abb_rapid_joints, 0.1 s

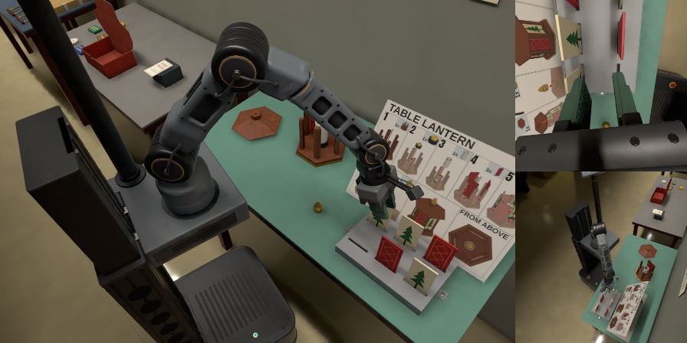R joints 35 32 106 -25 26 -126, 449 -317 987, 13 -32 -94, -93 -37 0, 28. Torso joints 585. Base. Camera -14 -669 1754, 26 62 -74, 86 -49 -11
MoveAbsJ [35.2,32.5,106.4,-24.6,26.5,-126.4], vmax, fine, tool0;
g_MoveTo 28.1;
Set_torso [585.1];
Set_base [0.0,0.0,0.0];

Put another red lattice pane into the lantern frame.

MoveAbsJ [39.9,37.1,101.3,-25.4,27.2,-125.2], vmax, fine, tool0;
